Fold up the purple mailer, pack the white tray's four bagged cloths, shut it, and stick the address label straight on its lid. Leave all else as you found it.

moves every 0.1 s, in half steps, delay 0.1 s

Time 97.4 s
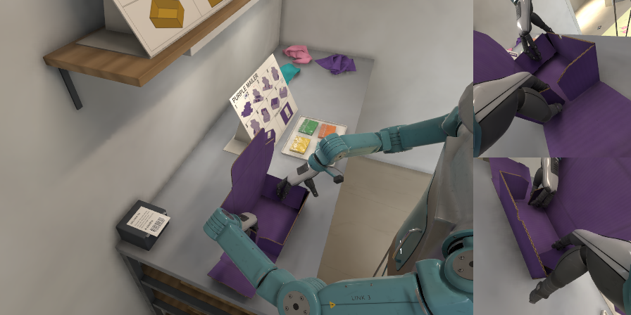C543 R549707428509600500400509500096t515488623i521604625m505610625e633673460 L505717392506600498449501414000t521458622i524446624m505448623e531662321

Rm495484502
Rt500502501i500498501m498487502
R503514510506494499500t500508502i500492501m500487501
R500516510512486504500t500512501i500489500m501486500
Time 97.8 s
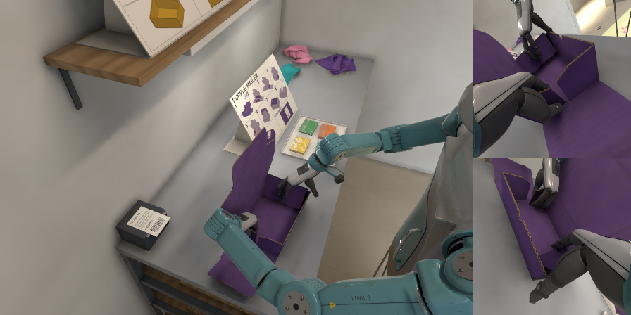C543 R550707428509600500400509500096t515488623i521603625m503608625e633673460 L506717392506600498449501414000t521458622i524446624m504447623e531662321

R500516510515480504500t500513501i500489500
R499516512515478504500t500499500i500491499m500486500
R494516513513480506500i500489500m499486501
R496514515512480507500i500489500m499499501
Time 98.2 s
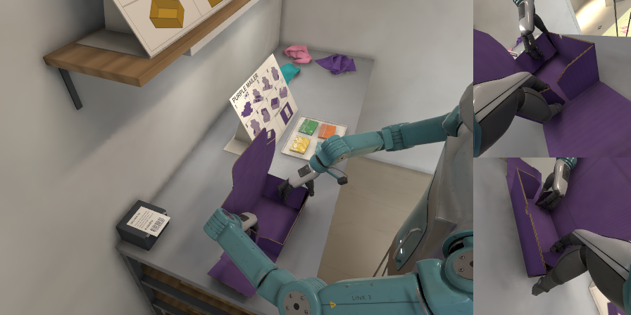C543 R549709430503599510401504486082t515499626i521590626m505601624e635672461 L506717393506600498449501414000t521458622i524446624m504447623e531662321

R498514516513478506500i500488500m499502501
R496514515515478507500t500501500i500496500m499499501
R496512515515478507500t500509502m500495500
R495512516515478507500
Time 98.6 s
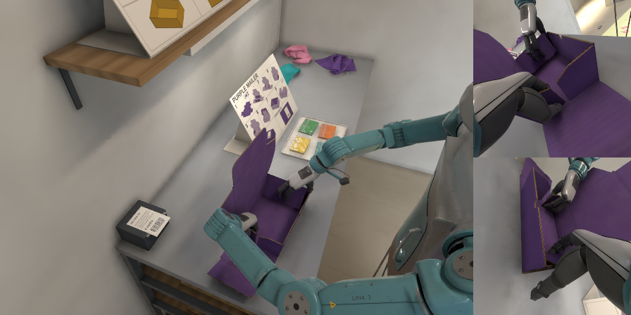C543 R547710432494598519405500469083t515492624i522581626m504599625e637670464 L506717392506600498449501414000t521458622i524446624m504447623e531662321

R495512516515478507500m500497500
R495512516514478508500
R493512515514478508500
R493512515515478507500
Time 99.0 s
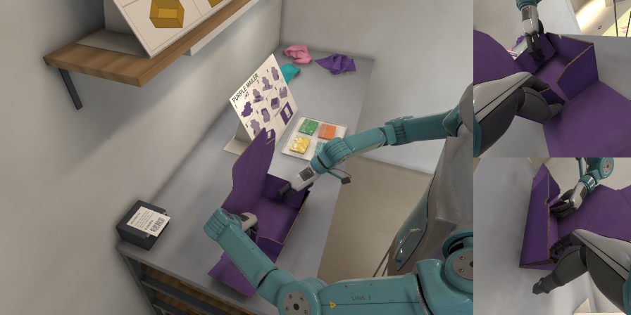C543 R546710433482594527413497451072t515500626i522581625m504594625e639668467 L506717392506600498449501414000t521458622i524446624m504447623e531662321

R493512515515478507500
R493512515515478507500
R492510514515478507500
R493510512514478508500
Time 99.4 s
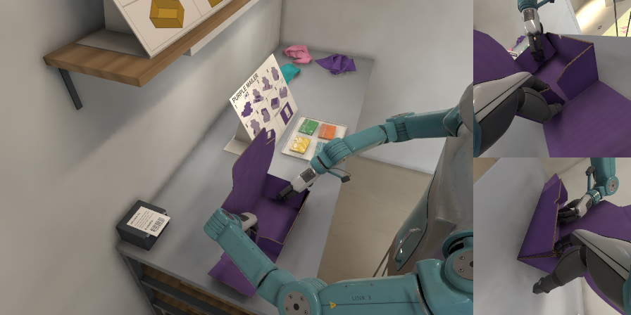C543 R545711435472591532421497438073t515500626i522582625m504594625e640666468 L506717392506600498449501414000t521458622i524446624m504447623e531662321

R493510512514478508500
R494510511515478510500
R493508509517478508500
R494508508515478507500
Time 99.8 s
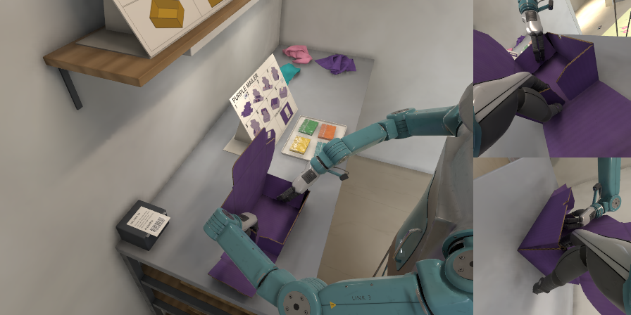C543 R543711436458584535435499424073t515500626i521582625m504594625e640663471 L506717392506600498449501414000t521458622i524446624m504447623e531662321

R493508505
R493508502503496500500t500501500i500496500m500499500
R494506501
R494506501i500496500
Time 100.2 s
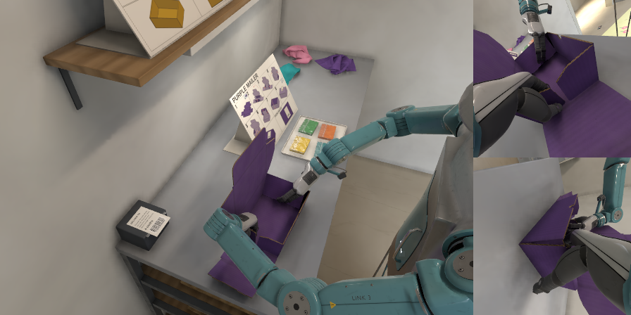C543 R542711435453581535442501419071t515501626i521581625m504594625e640662471 L506717393506600498449501414000t521458622i524446624m504447623e531662321

R496506499t500501500m500499500
R496506499i500496500m500499500
R496506499m500498500
R496506499t500501500
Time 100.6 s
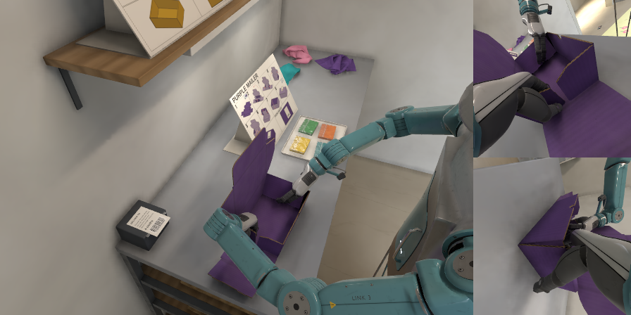C543 R541712435453581535441502419069t515502626i521579625m504593625e639663471 L506717393506600498449501414000t521458622i524446624m504447623e531662321

R496508502
R499508504i500497500m500499500
R499508507
R499510507
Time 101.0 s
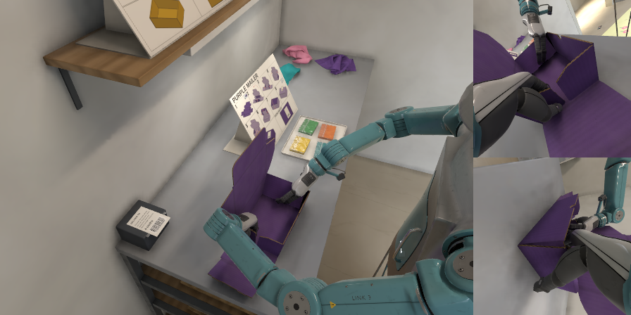C543 R541712435453581535442501419067t515503626i521578626m504591625e639663471 L506717393506600498449501414000t521458622i524446624m504447623e531662321

R494510513t500501499
R492512519
R492512517
R496512512
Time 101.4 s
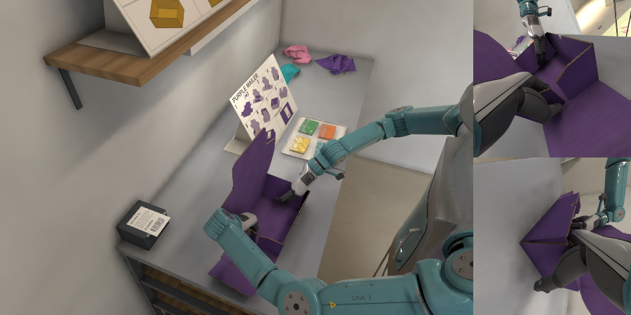C543 R540713436453581535442501419066t515504625i521579626m504591625e639662471 L506717392506600498449501414000t521458622i524446624m504447623e531662321

hold
hold
hold
R496502502500500500500 L497502500500500500500
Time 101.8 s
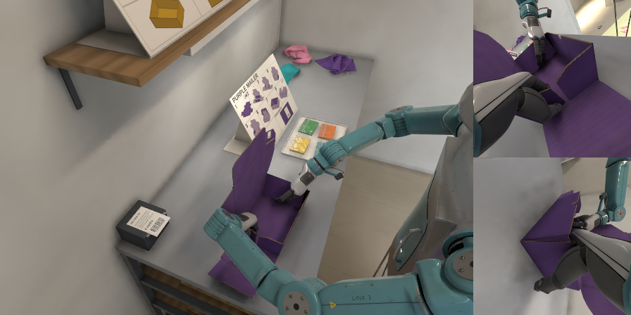C543 R540714436453581535442501419066t515504625i521579626m504591625e639662471 L506717392506600498449501414000t521458622i524446624m504447623e531662321

hold
Rt500502500i500493499m500497500 L499506502
Rt500503500
Rm500497500
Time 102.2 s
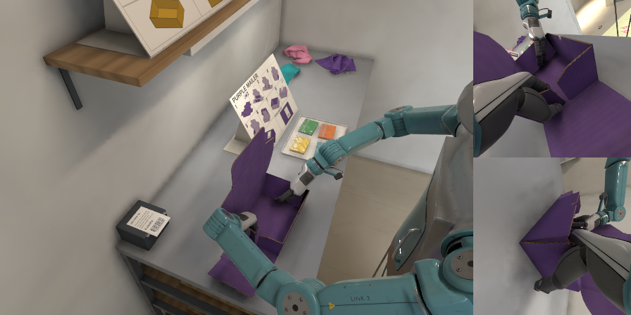C543 R540713436453581534442501419064t515505625i521577625m504589625e639663471 L505716393506600498449501414000t521458622i524446624m504447624e531662320

R502504501t500503500i500493500m500497500
Rt500504500i500492500m500497500
R503504505t500505500i500491499m500497500 L502518497497500498500t498478489m500507496
R505508509t500507499i500490498m500496499 L506534492494500498500
R505508509503502500500t501508499i500488498m500495499 L507538488
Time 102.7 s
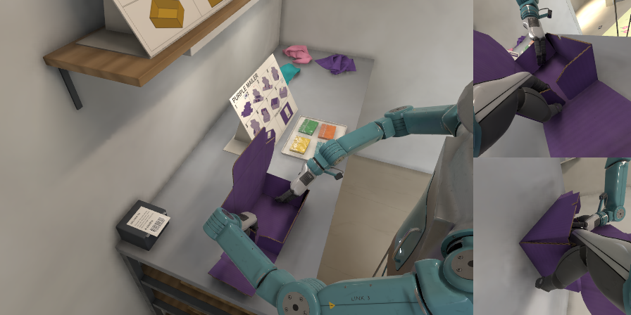C543 R540713437453581534442501418056t515509625i521575626m504585625e639662471 L505716393506600498449502414000t521458622i524446624m504447624e531662321

Rt501509499i500486498m500494500 Lt498479490m501506497
Rt500507500i500485498m500495500 L506536489494502498500
Rt500506499i500485497
Rt500505500i500485497
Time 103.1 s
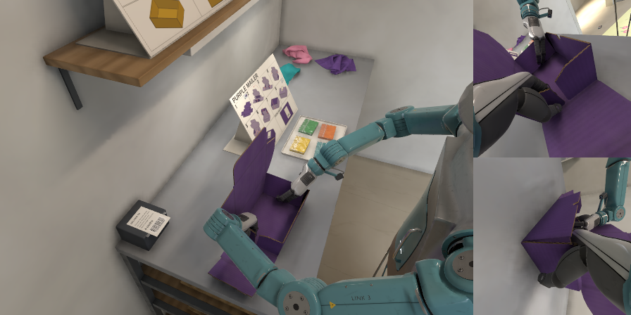C543 R540714437453581535441501419043t516519624i521574626m505579625e639663471 L505717393506600498449501414000t520458622i524447624m505447623e531662321

Rt500504499i499484496m500499499
R499502502500500500500t500508498i499481496m500495499 L499502502500500500500
Rt500510498i499476495m500491499
Rt501510498i500477495
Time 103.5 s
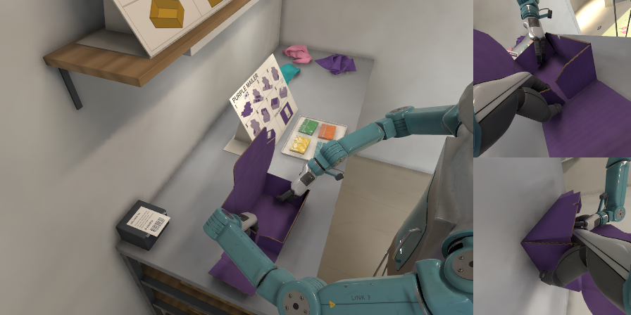C543 R540714437452581534442500419031t516526623i521570626m505575624e640663471 L505716393506600498449501414000t520458622i524446624m505446624e531662321

Rt501510498i500477494m500493499
Rt501511497i499476493m500494499
Rt501512497
Rt501513496i498476492
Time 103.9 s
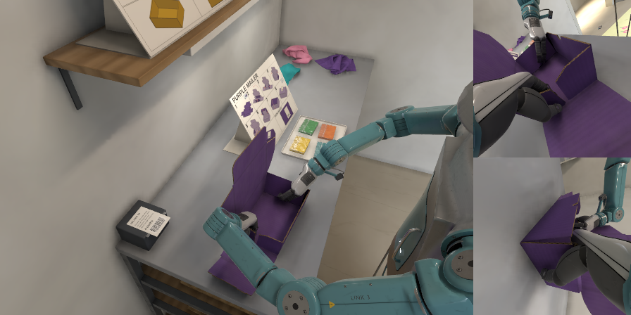C543 R540714437451581534442499418023t516528623i522567627m505567623e640663471 L505716393506600498449501414000t520458622i524447624m505446624e531662321

Rt501514496i499476492 L500508497
R498502506504502495500 L503520492496500499500
R499502507505502494500t502516495i500475491m500498500 L508534486494500498500
R499504507i499474490m500497499 L508536486
